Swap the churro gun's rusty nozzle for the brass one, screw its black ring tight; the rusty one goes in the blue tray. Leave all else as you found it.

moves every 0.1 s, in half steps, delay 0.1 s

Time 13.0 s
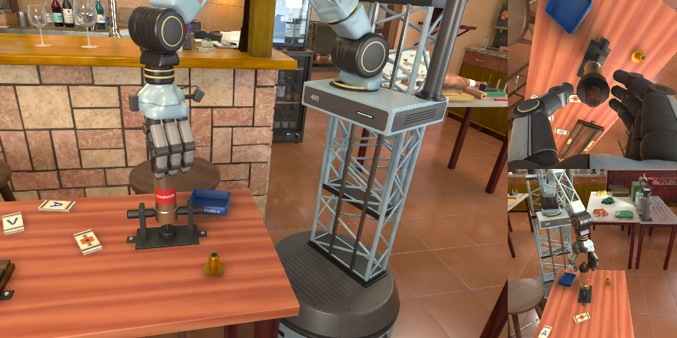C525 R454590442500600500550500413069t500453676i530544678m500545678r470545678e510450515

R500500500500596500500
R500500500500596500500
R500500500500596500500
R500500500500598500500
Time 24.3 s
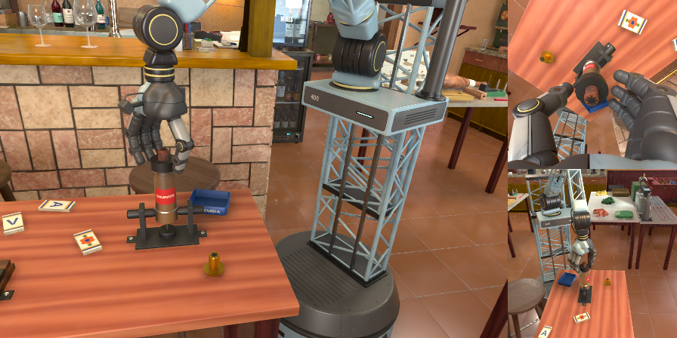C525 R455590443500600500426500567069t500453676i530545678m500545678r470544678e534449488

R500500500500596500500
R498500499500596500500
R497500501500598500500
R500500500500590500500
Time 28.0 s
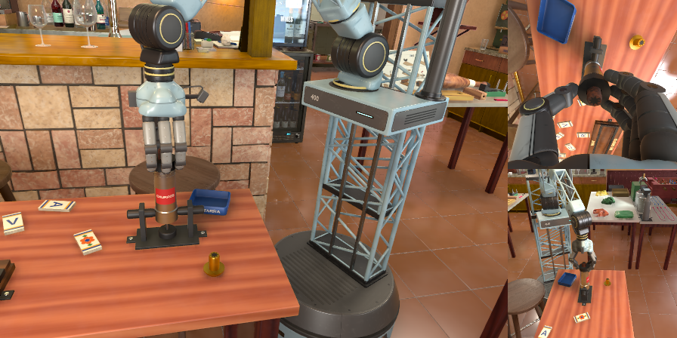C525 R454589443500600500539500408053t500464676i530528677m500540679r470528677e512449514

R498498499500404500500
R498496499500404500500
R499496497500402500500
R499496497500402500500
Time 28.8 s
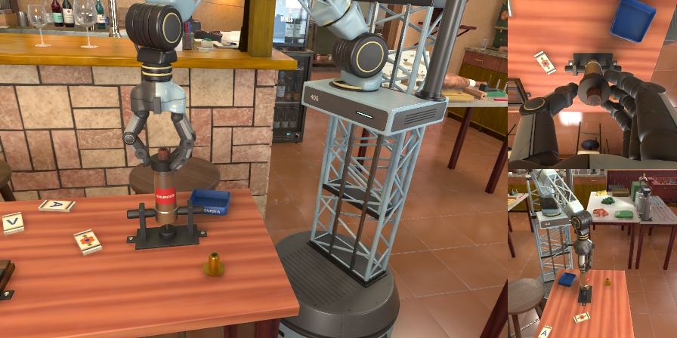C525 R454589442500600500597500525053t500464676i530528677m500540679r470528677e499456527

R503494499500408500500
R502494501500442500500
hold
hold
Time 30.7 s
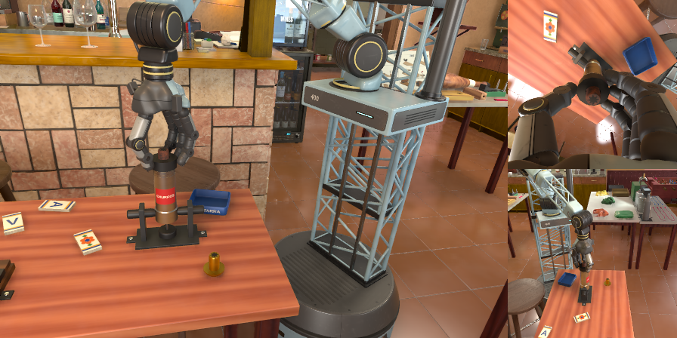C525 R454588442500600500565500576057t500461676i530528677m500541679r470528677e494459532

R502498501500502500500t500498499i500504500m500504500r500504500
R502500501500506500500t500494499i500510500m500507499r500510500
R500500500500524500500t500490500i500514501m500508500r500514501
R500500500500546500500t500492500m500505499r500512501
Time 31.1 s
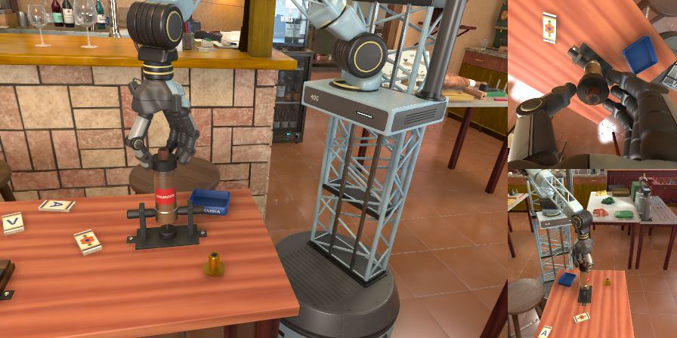C525 R454588442500600500568500573064t500458675i530535677m500546679r470535677e495459532

R500500500500570500500t500496501m500501500
R502500501500588500500i500503500m500498499
R502500501500596500500t500501500m500497500
R500500500500598500500i500501500m500497500r500501500
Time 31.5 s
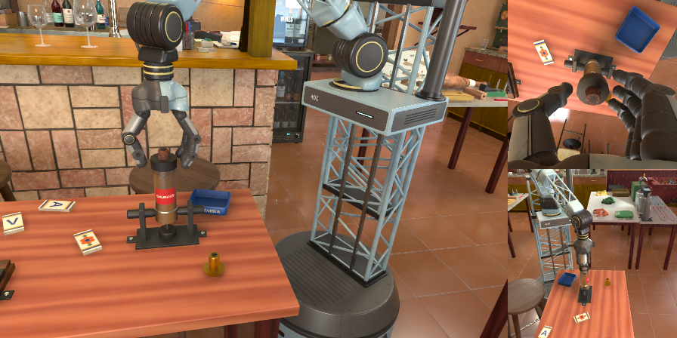C525 R455588442500600500596500528072t500452676i530544678m500548678r470544678e499456528

R499500502500598500500m500497500
R501500503500596500500
R502500501500596500500m500499500
R500500500500596500500
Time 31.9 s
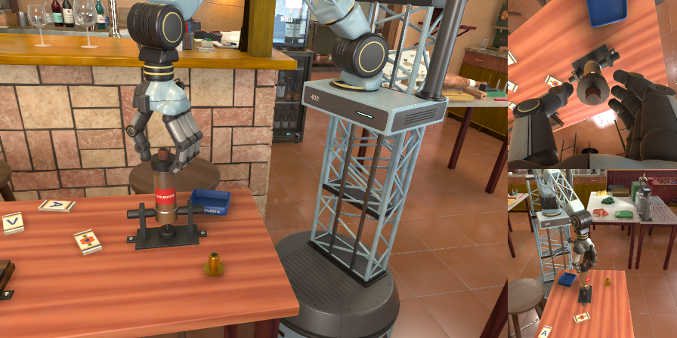C525 R455589442500600500591500459068t500453676i530544678m500545678r470544678e505452521

R500500500500596500500
R500500500500596500500
R502500501500598500500
R500500500500598500500
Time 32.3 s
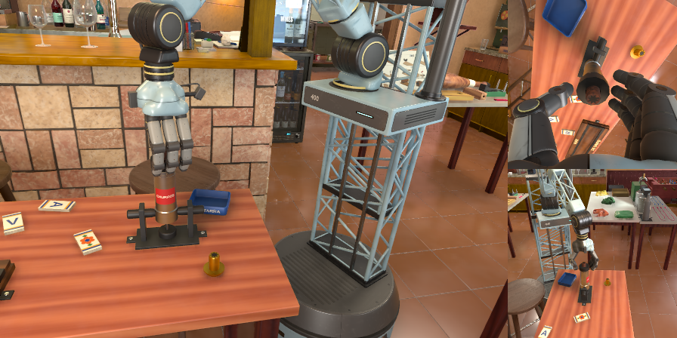C525 R454589442500600500543500410068t500453676i530544678m500545678r470544678e511449515

R500500500500596500500
R500498500500596500500
R500500500500596500500
R500500500500596500500
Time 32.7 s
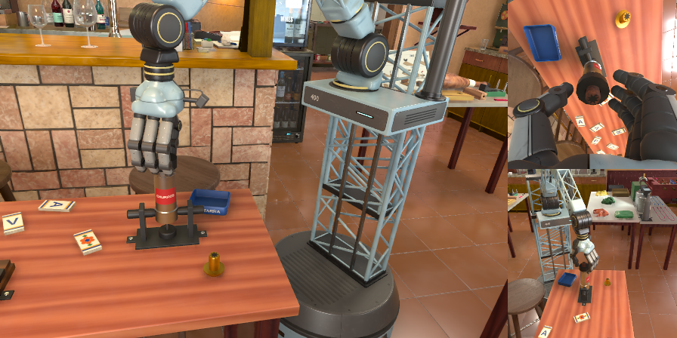C525 R454589442500600500473500404068t500453676i530544678m500545678r470544678e517448508

R502500501500596500500
R502500501500596500500
R500500500500596500500
R500500500500596500500
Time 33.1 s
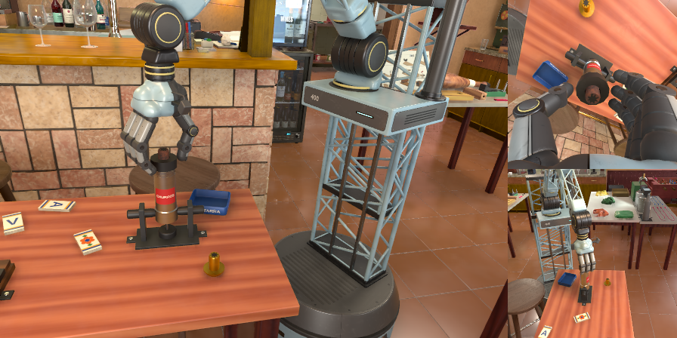C525 R455589443500600500417500444068t500453676i530544678m500545678r470544678e523447502

R500500500500598500500
R500500500500598500500
R500500500500596500500
R500500500500596500500
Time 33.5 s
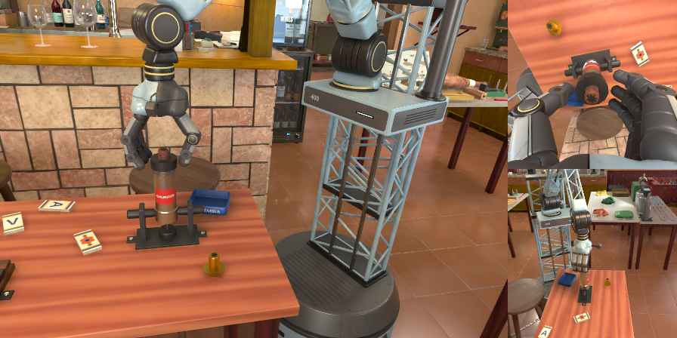C525 R454589443500600500401500511068t500453676i530544678m500545678r470544678e529448495

R500500500500596500500
R501500498500596500500
R501500498500596500500
R501500498500596500500
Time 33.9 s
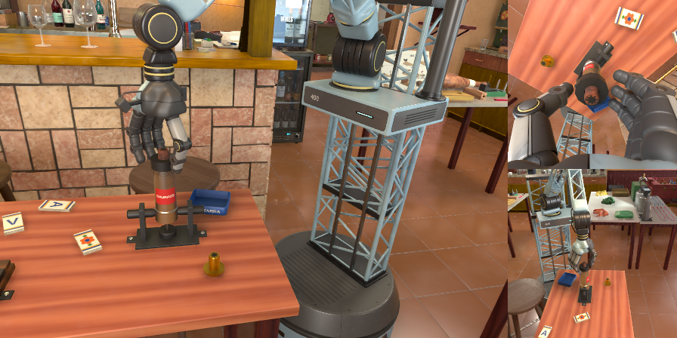C525 R454589442500600500432500573068t500453676i530544678m500545678r470544678e534449488

R500500500500596500500
R500500500500598500500
R499500502500598500500
R499500502500590500500
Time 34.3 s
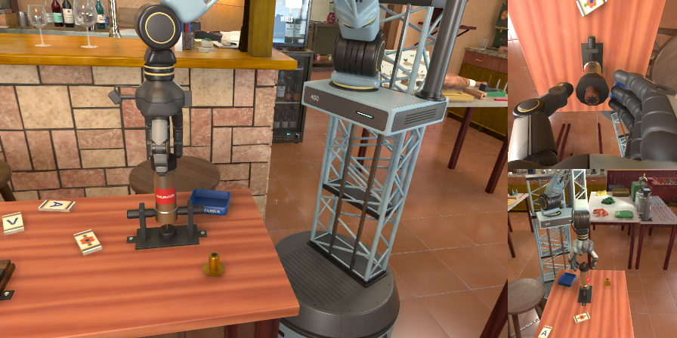C525 R454589442500600500496500600068t500453676i530544678m500545678r470544678e540452481

R498500499500556500500
R500500500500522500500
hold
R499500502
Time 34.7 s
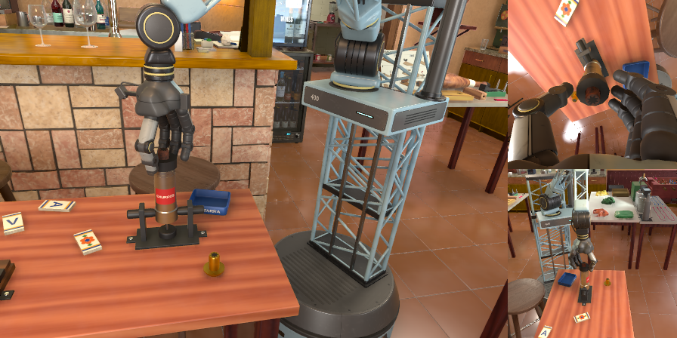C525 R454589442500600500530500595068t500453676i530544678m500545678r470544678e543454476

Rt500502500i500498500m500498500r500498500
R500500500500498500500t500505500i500495500m500495500r500495500
R501500498t500509500i500491500m500491500r500491500
R499498497500498500500t500511500i500489500m500489500r500489500
R500498500500494500500t500512500i500488500m500488500r500488500
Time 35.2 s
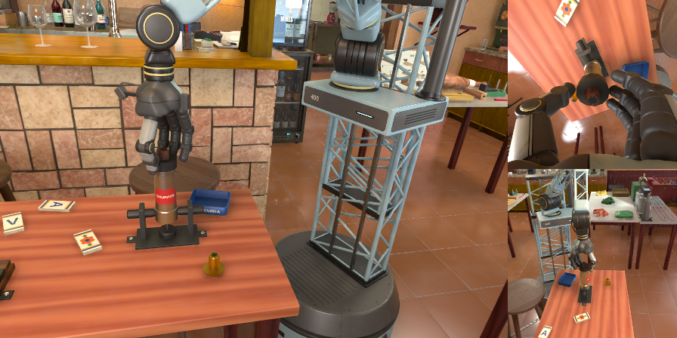C525 R454589442500600500529500596058t500458676i530538678m500540678r470539678e543454476

R500500500500476500500t500501500i500501500m500498500r500500499
R500500500500454500500t500506498i500501499m500495498r500501499
R500500500500430500500t500512497i500500499m500492498r500500499
R502500501500412500500t500513496i500496498r500497499
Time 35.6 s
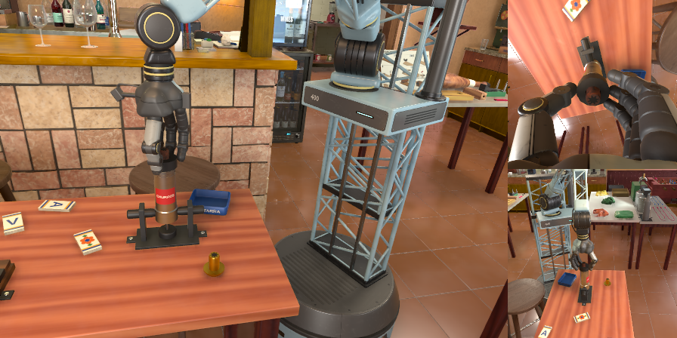C525 R454589442500600500507500600055t500461676i530534678m500540678r470534677e542453478

R502498501500404500500t500515496i500494499m500488498r500494499
R502498504500402500500m500487498
R501498505500402500500r500496500
R500498504500402500500t500514497i500498500m500486498
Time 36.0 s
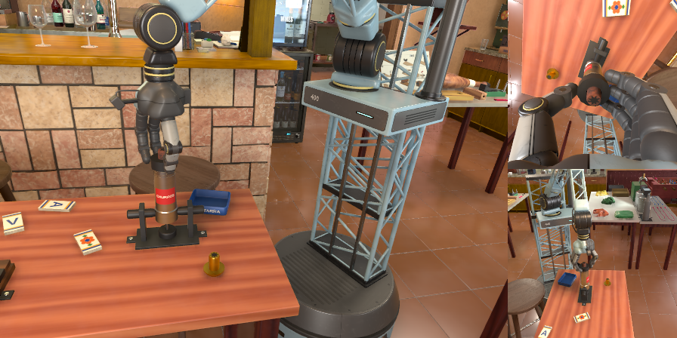C525 R455589442500600500441500581054t500463675i530529676m500540678r470529677e537450485

R500498504500404500500i500498500r500498500
R500498504500404500500
R499498506498402499500m500485497
R497498505498402499500
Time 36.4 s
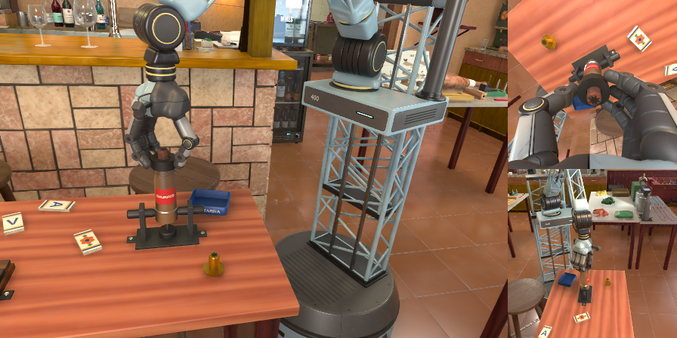C525 R455589442500600501403499523054t500463675i530527677m500540679r470528677e532448491

R497498505500402500500
R497498505500404500500
R497498505500404500500
R495498504500404500500
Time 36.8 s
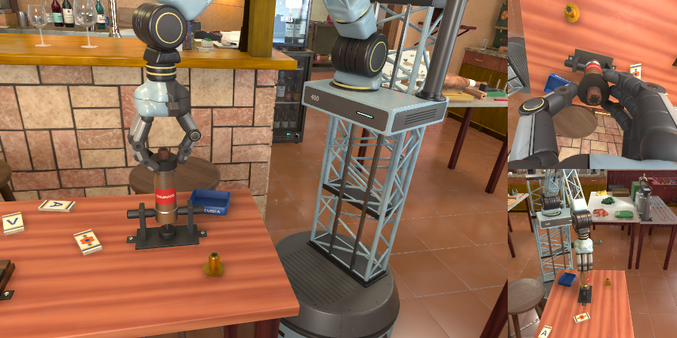C525 R455589443500600500411500454053t500463676i530527677m500540679r470528677e526447499

R495498504500402500500
R496498502500402500500
R496498502500402500500
R495498501500404500500
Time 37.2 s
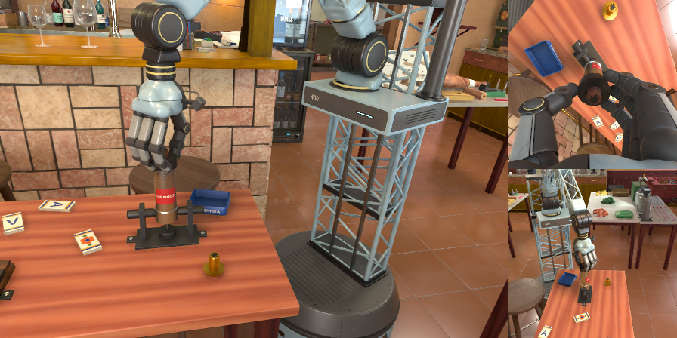C525 R455589443500600500462500407053t500463676i530527677m500540679r470527677e520447506

R495498501500404500500
R496498500500402500500
R496498500500402500500
R496498500500402500500
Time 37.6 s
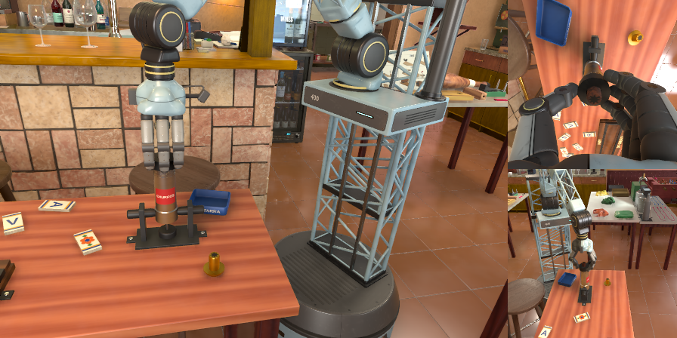C525 R455588443500600500532500405053t500464676i530527677m500540679r470527677e514448512

R498498499500404500500
R498498499502404501500
R498498499502402501500
R499496497500402500500
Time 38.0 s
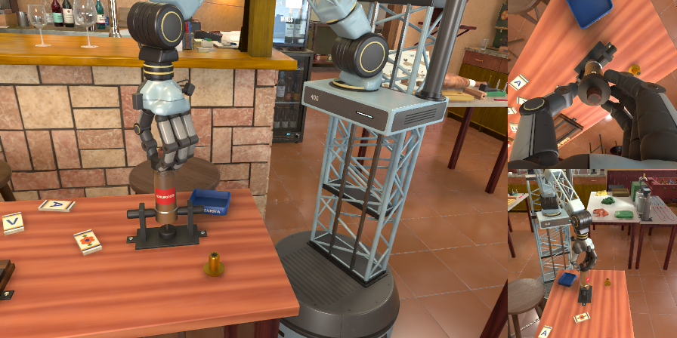C525 R454588443500600500586500448053t500464676i530527677m500540679r470528677e508450519

R501496498500404500500
R500498500500404500500
R501498498500402500500
R501498498500402500500
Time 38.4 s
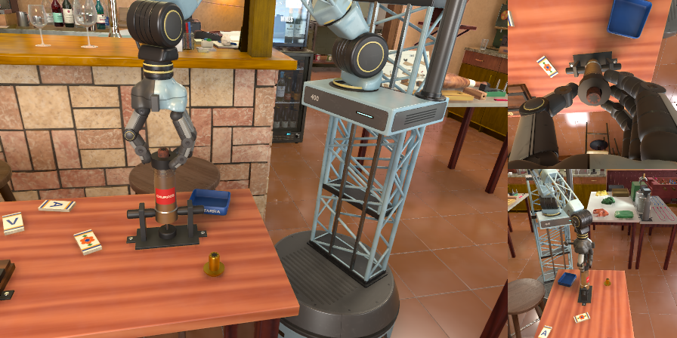C525 R454588442500600500599500516053t500464675i530528677m500540679r470528677e502454525

R501500498500404500500
R501500498500410500500
R500500500500442500500
hold
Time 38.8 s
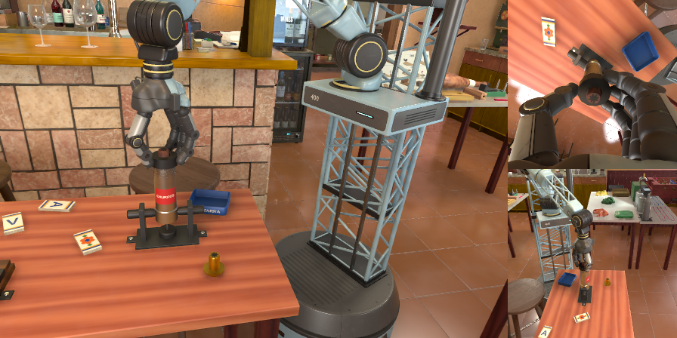C525 R454587442500600500567500574053t500464675i530527677m500540679r470528677e496458531

hold
hold
R500486500500500500500
R498468499
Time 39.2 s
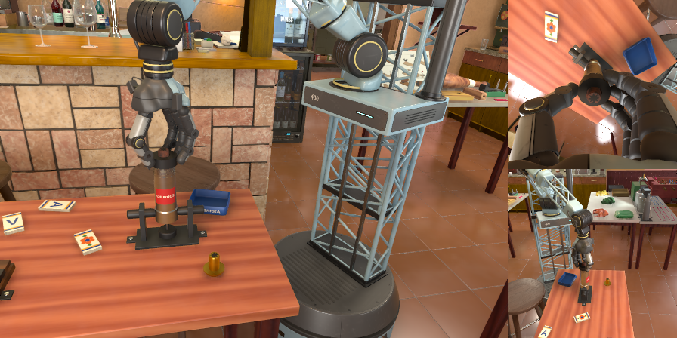C525 R454587442500600500565500576053t500464675i530528677m500540679r470528677e495459532

R498452499
R497448501
R483454509
R464468518501504498500
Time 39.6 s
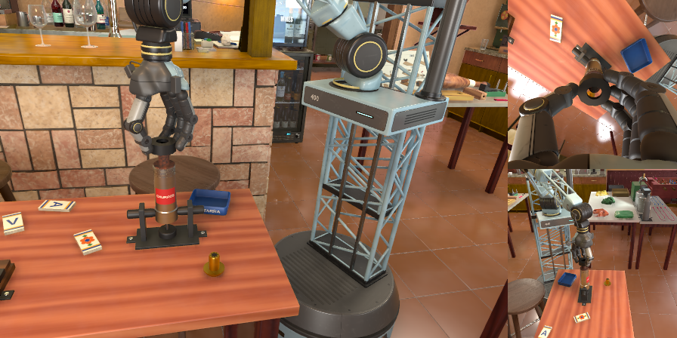C525 R454578442500600500565500576053t500464675i530528677m500540679r470528677e498455534

R440498532
R429532542500506500500
R430560545500506500500
R439576545500506500500
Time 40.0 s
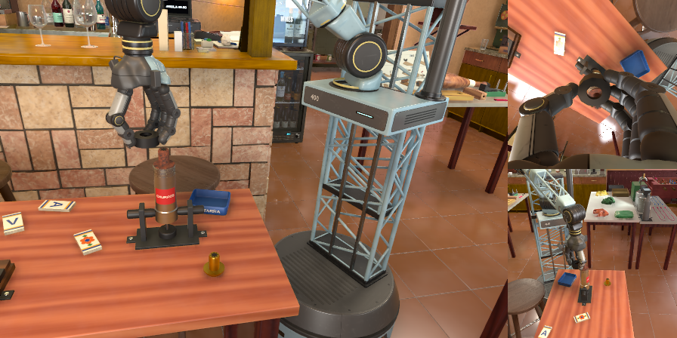C525 R441579449500600500567500574053t500464675i530528677m500540679r470528677e495458537

R451588541499506502500
R461594535499506502500
R468598530499506502500
R475602527500506500500
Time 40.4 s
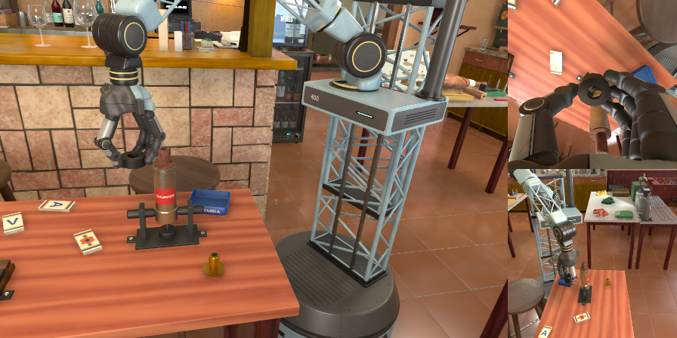C525 R431598457501600500570500571053t500464675i530528677m500540679r470528677e486467539

R482604522500506500500
R486604520501506503500
R492602514501506503500
R494598510
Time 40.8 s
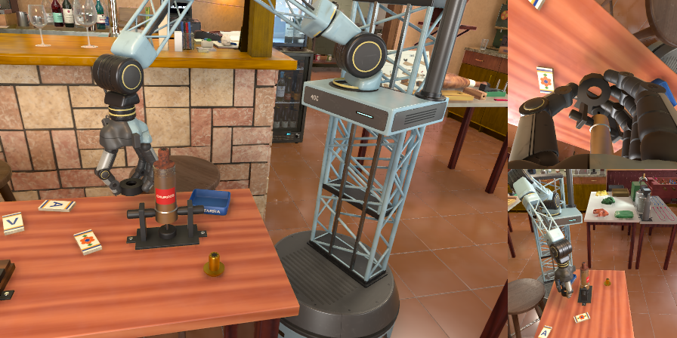C525 R427620462500600500573499568053t500464675i530528677m500540679r470528677e479479538

R496584507499504502500
R499566502
R502542501
R503524499
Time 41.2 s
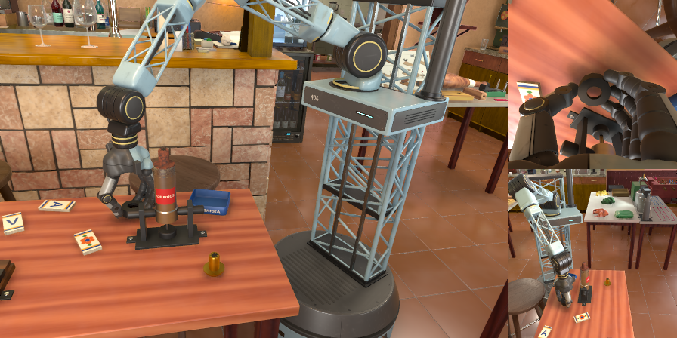C525 R427636462500600500575500566053t500464675i530528677m500540679r470528677e475489534

R500510500500500500500
hold
hold
hold
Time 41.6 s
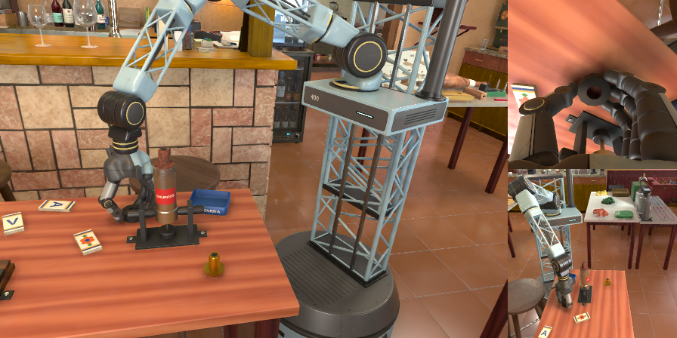C525 R427638462500600500575500566054t500464676i530527677m500541679r470528677e474491534

Rt500506499m500492499
Rt500499500i500499500m500499500r500499500
Ri500501500m500501500r500501500
hold
Rt500500499i500502500m500501500r500502500
Rt500499500i500502500m500501500r500502500
Rt500495500i500506500m500505500r500506500
R502496501t500490501i500513501m500509500r500513501e499500506
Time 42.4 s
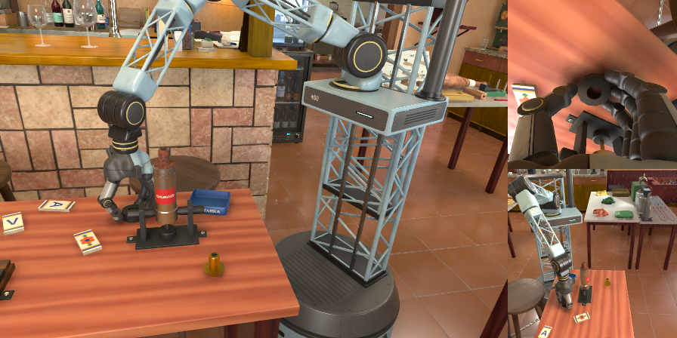C525 R427638462500600500575500566058t500461675i530530677m500543679r470530677e474491534

R502480501t500491500i500513501m500510499r500514501e503490511
R502460501t500495500i500510501m500505499
R505432499500498500500m500500499
R510412499500496500500i500503500m500497500
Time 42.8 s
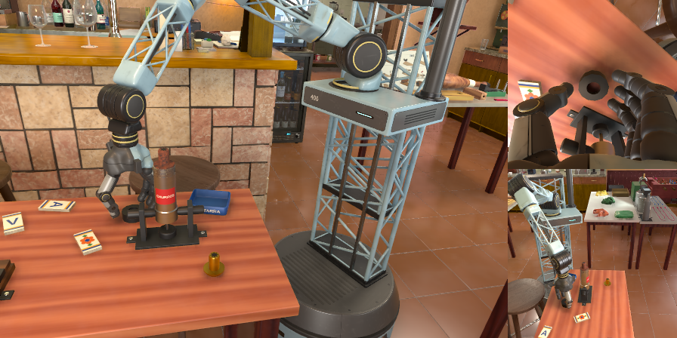C525 R427633463500600500575500566075t500453676i530542678m500551678r470543678e475489535

R519400499500494500500m500496500
R530400497501494498500m500496500
R538404490501494498500m500496500
R544406484501494498500
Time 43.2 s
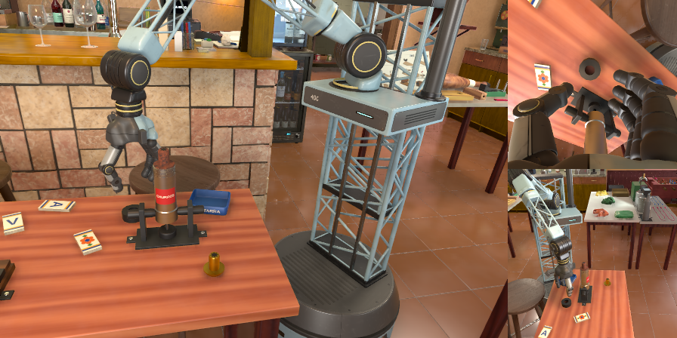C525 R432612462500600500572500569071t500453676i530544678m500547678r470544678e481476539

R545408478500494500500
R548412470500494500500
R550414462501494498500
R549418459501494498500
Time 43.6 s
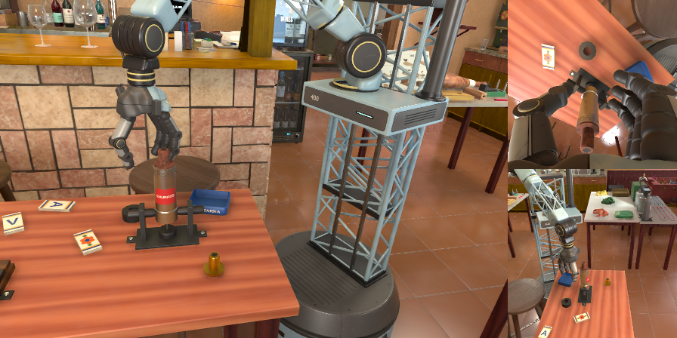C525 R442594457499600500569501572069t500453676i530545678m500545678r470544678e490463541

R546422453499494497500
R542430452499494497500
R536446454
R527466462500496500500
